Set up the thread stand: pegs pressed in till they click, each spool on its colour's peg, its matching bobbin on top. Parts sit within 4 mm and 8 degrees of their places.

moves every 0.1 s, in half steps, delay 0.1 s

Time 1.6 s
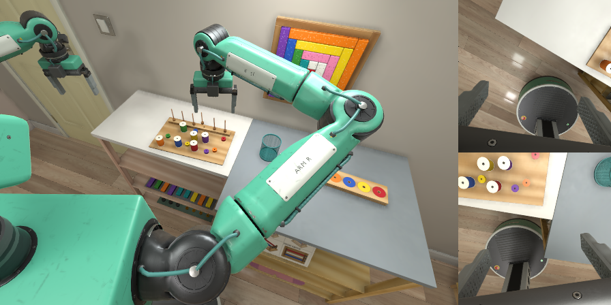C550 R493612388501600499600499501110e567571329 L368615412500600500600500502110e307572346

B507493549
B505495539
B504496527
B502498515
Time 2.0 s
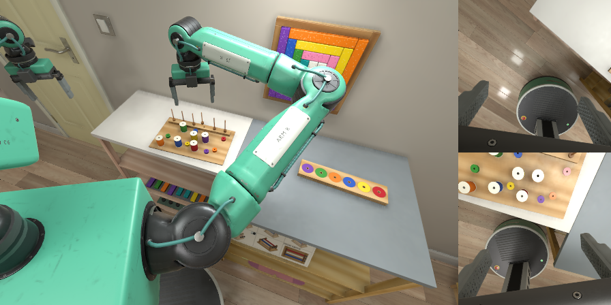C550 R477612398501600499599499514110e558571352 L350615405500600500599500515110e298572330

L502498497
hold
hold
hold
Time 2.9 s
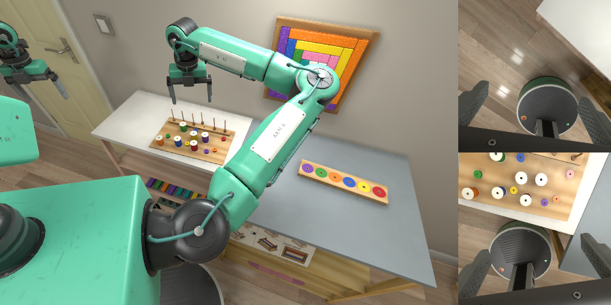C550 R477614401500600499600500505110e557573356 L347615404500600500599500517110e296572327

R527536525500530500500
R528538528502528501500
R528538528503528499500
R528538528501528498460
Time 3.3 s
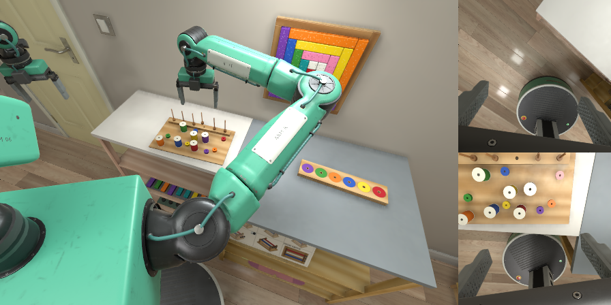C550 R482622406500600499599500486110e559576355 L347615404500600500599500517110e296572327

R525538528500530500460e501512503
R527538529500530500460e502510501
R528538528502528501460
R528538528502528501467
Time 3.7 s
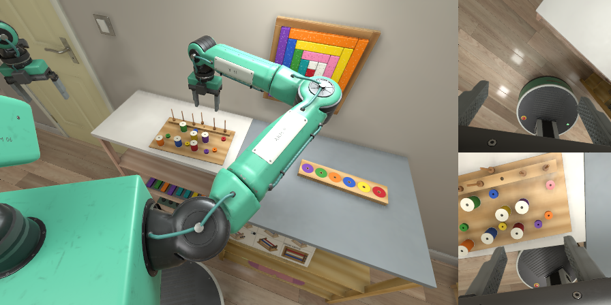C550 R488630413500600499593500464063e560579354 L347615404500600500599500517110e296572327

R528538528500530500500
R528538528500530500500
R528540528501528498500
R528540528501528498500
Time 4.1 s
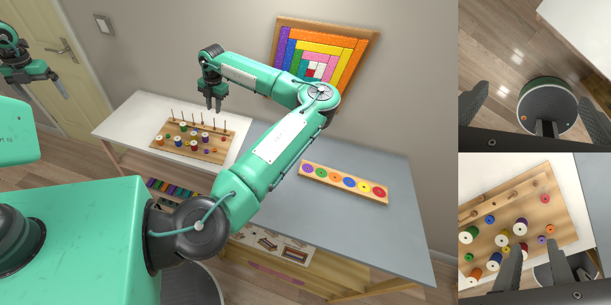C550 R494639419499600499583500445030e561583354 L348615404500600500599500517110e296572327

R526540527500528500500
R525540526502528501500
R525538526502530501500
R524538523500530500500
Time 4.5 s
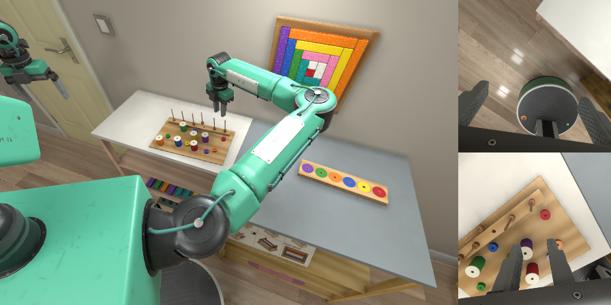C550 R500648425500600499570500428030e561586355 L348615404500600500599500517110e296572327

R521534519501528498500e489506512
R514530515501528498500
R510522510502528501500
R507518504502528501500
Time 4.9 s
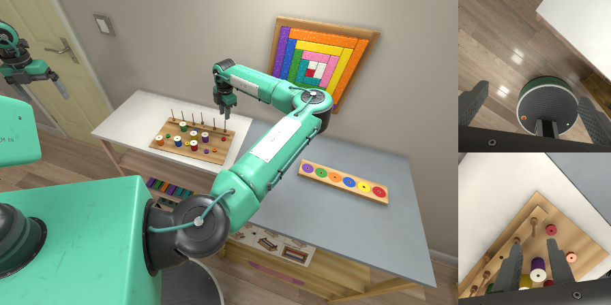C550 R504656430500600500553500415030e560588357 L348615404500600500599500517110e296572327

R504508500500518500500
hold
hold
hold
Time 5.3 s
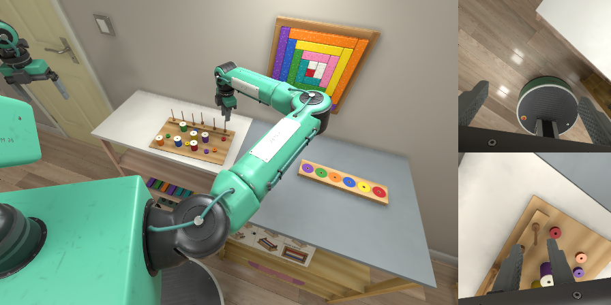C550 R505659431500600500541500409030e560589357 L348615404500600500599500517110e296572327

hold
R498496496
hold
R498496496
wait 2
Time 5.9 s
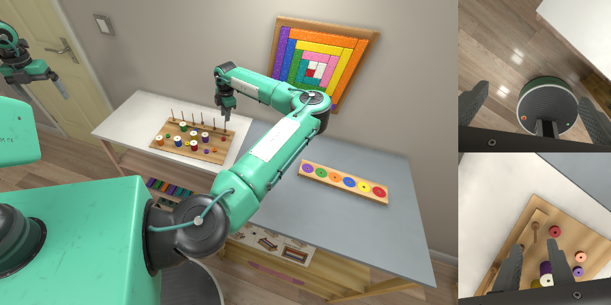C550 R505659431500600500541500409030e560589357 L348615404500600500599500517110e296572327

hold
R500514496
R500534496
R500560496
R501574498
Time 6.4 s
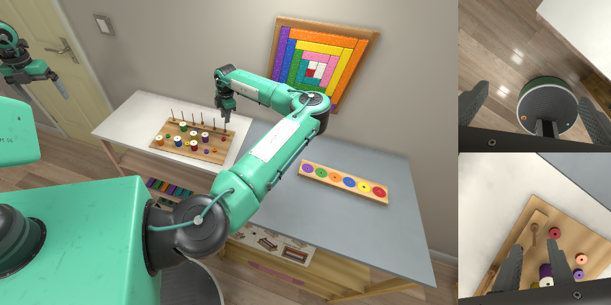C550 R505662430500600500541500409030e560591357 L348615404500600500599500517110e296572327

R499564497
R498542499
R498518499
R499506497
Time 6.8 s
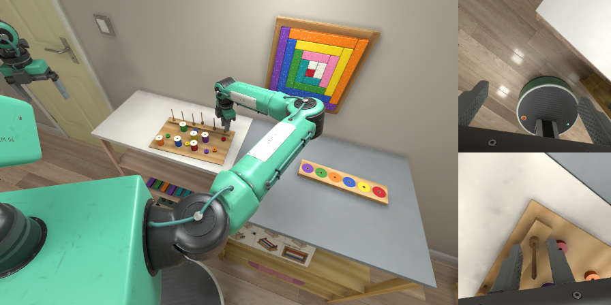C550 R505675430500600499541499409030e559596358 L348615404500600500599500517110e296572327

R499500497
hold
hold
R499496497500500500470
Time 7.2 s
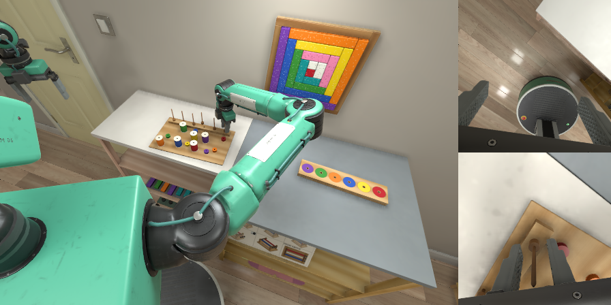C550 R505677430500600500541500409030e559597358 L348615404500600500599500517110e296572327

hold
hold
hold
hold
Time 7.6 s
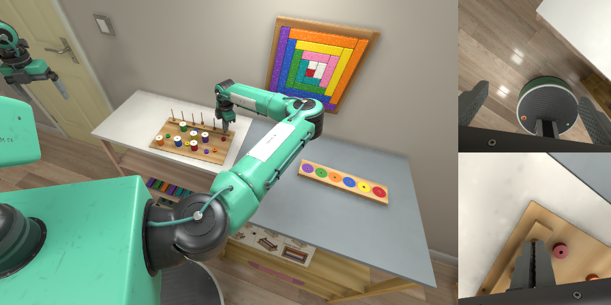C550 R505677430500600500541500409003e559597358 L348615404500600500599500517110e296572327

hold
R499468497e496482502
R502436497
R514412492
R529406482
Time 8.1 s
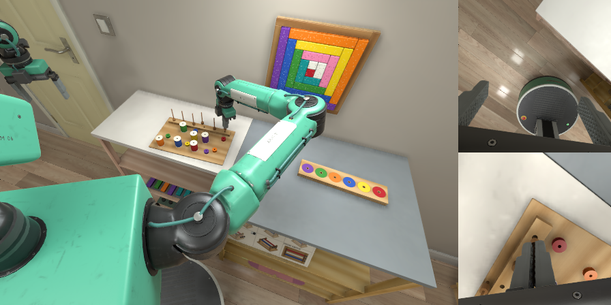C550 R506668430500600500541500409003e561592356 L348615404500600500599500517110e296572327

R549412471
R568428461
R584450454
R591468450
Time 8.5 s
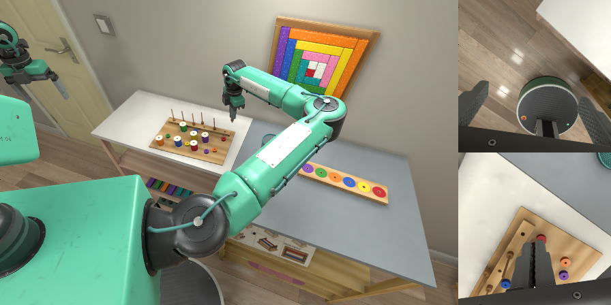C550 R515652425500600500541500409003e568589348 L347615404500600500599500517110e296572327

R594484448
R595492446
R595496446
R595498446
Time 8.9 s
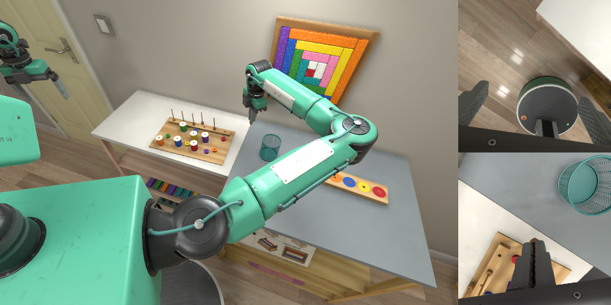C550 R535648414499600500541500409003e580591332 L348615404500600500599500517110e296572327

R594498448501500498500
R594498448
R594496448
R595496446
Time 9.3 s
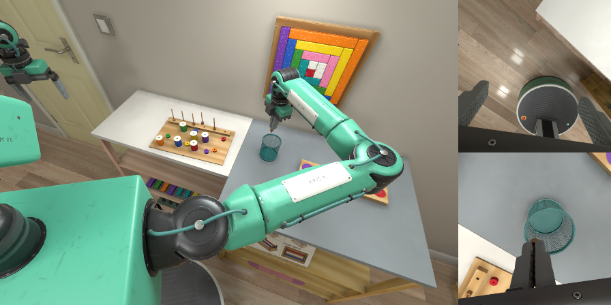C550 R559648401500600500541500409003e588598311 L348615404500600500599500517110e296572327

R595498446
R595498446
R594496448e507522444
R594496448501502498500e505526447
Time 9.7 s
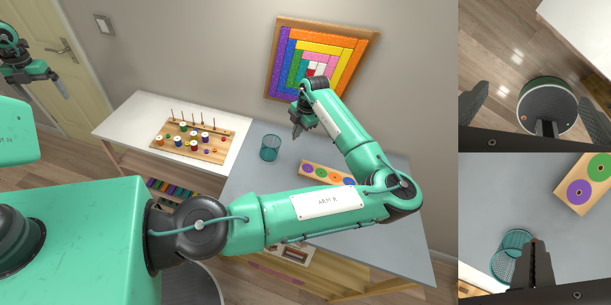C550 R577648391500600500541500409003e591601300 L348615404500600500599500517110e296572327

R594498448e503524454
R595498446e502518460
R596498444e501516466
R595496446
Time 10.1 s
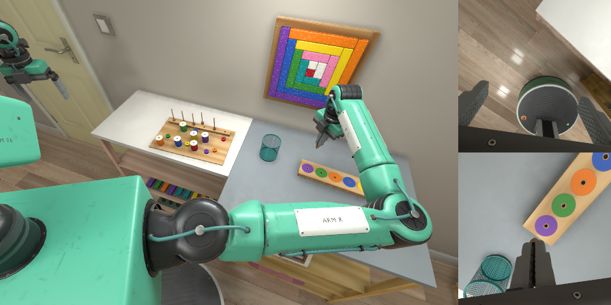C550 R597648380500600500540501409003e592606288 L348615404500600500599500517110e296572327

R594496448
R595498446
R595498446499502497500
R595498446e499508490
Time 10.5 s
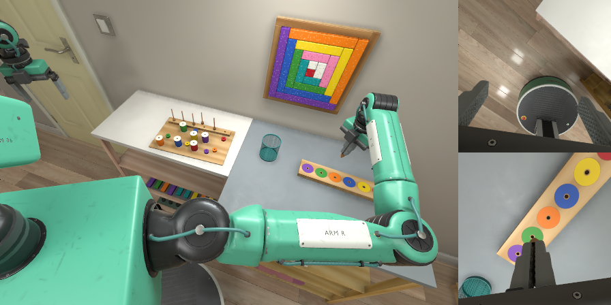C550 R618648369499600500540501409003e592608281 L348615404500600500599500517110e296572327

R593500447e501504498
R594504448e501500503
R592512449e502494508
R591524450e500498512
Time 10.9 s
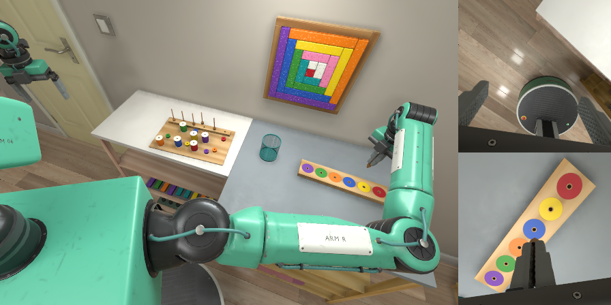C550 R641650356499600500540500408003e592609279 L348615404500600500599500517110e296572327

R578546457
R561564466
R537562480499500497500
R518550489
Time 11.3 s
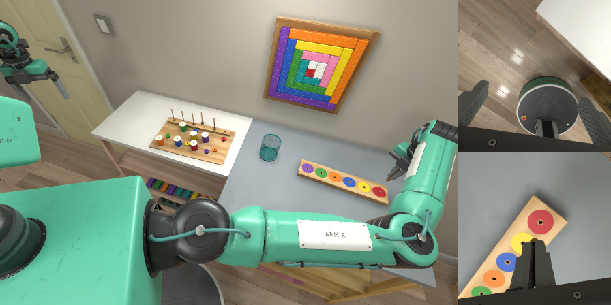C550 R655659348499600500540500408003e592609281 L348615404500600500599500517110e296572327

R503526495
R498506496
R497498498
hold
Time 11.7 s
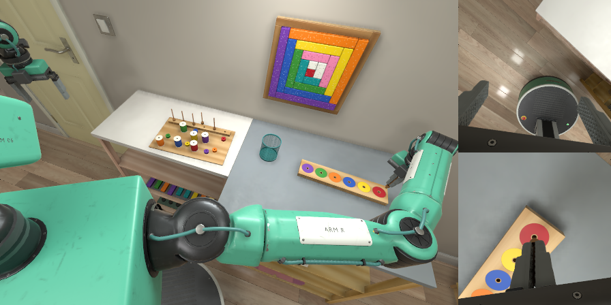C550 R657666347500600500540500408003e592609281 L348615404500600500599500517110e296572327

hold
hold
R498496499
R497496501
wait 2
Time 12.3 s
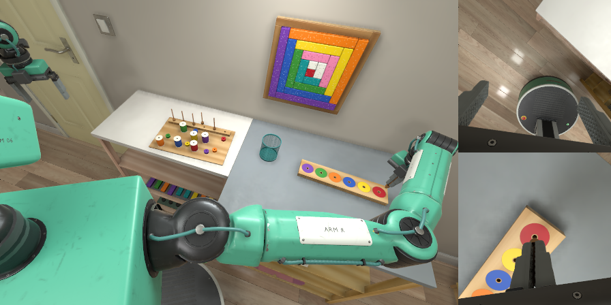C550 R657666347500600500540500408003e592609281 L348615404500600500599500517110e296572327

hold
R490500494
R482506492
R486520492e499512490
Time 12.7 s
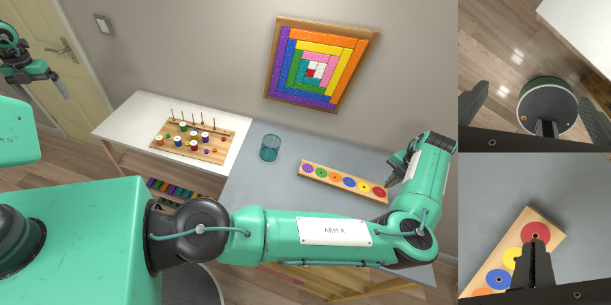C550 R656667347500600500540500408003e592609279 L348615404500600500599500517110e296572327

R493532496
R497530498
R498518499
R498510499
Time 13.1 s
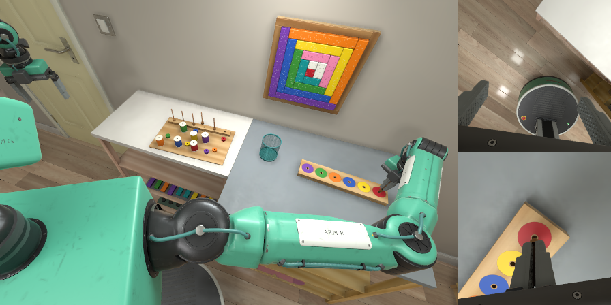C550 R655673346500600500540500408003e591611279 L348615404500600500599500517110e296573327

R499510497
R499514497
R499518497
R498524496
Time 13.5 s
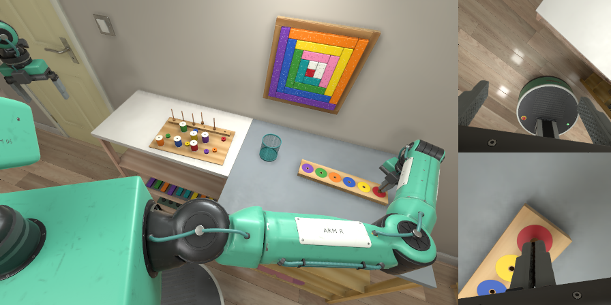C550 R655676347500600500540500408003e591611279 L348615404500600500599500517110e296572327

R498524496
R498526496
hold
hold
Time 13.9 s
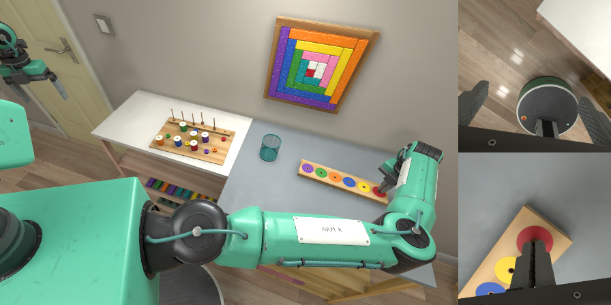C550 R655676347502600500540499408003e592610280 L347616404501600500599499517110e297572328

hold
R498512496
R498498496
R498496496e499506497
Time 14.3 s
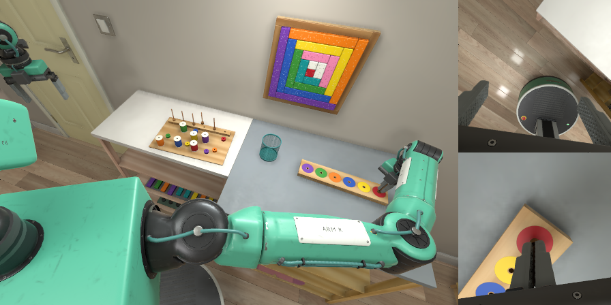C550 R655676347501600499540499408003e591610280 L348616404500600500599500517110e297573328

hold
hold
hold
R497494498500500500523
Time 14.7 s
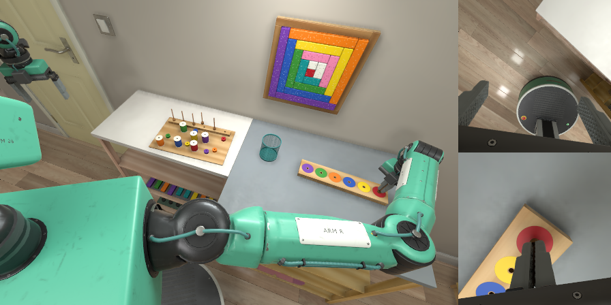C550 R655676347500600500540500408003e591611279 L348615404500600500599500517110e296572327

hold
hold
hold
R499498497
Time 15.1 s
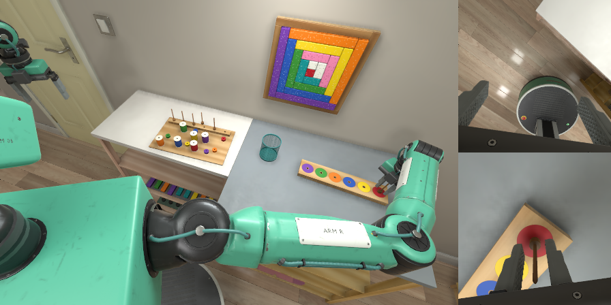C550 R655676347500600500540500408026e591611279 L348615404500600500599500517110e296572327

hold
hold
hold
R498466499
R497432498
